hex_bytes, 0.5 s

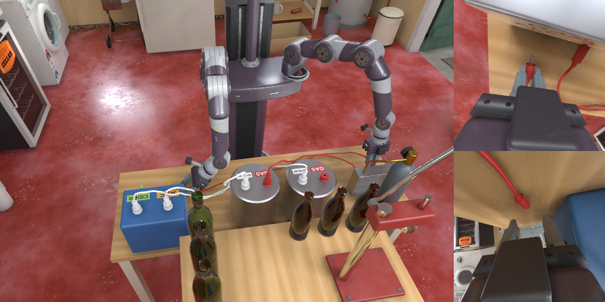R -189 1069 803, -70 71 -10, 14 0 -99, 52. L 623 1062 935, 3 99 -12, -98 0 -19, 16. Base. Camera 1860, -1 72 69, 100 1 0

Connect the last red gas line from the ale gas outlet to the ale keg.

8008008008008008007348707F38237FE803826FEA800800800
